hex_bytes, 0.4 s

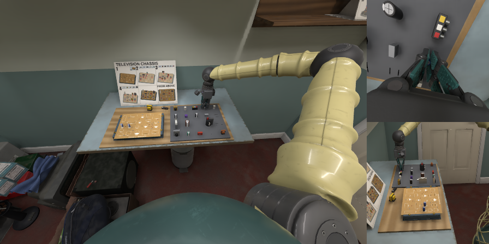R 149 587 725, -1 100 0, -8 0 100, 6. Camera 629, 0 72 70, 100 0 0

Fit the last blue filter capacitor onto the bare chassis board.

8078017C1800800800FFF
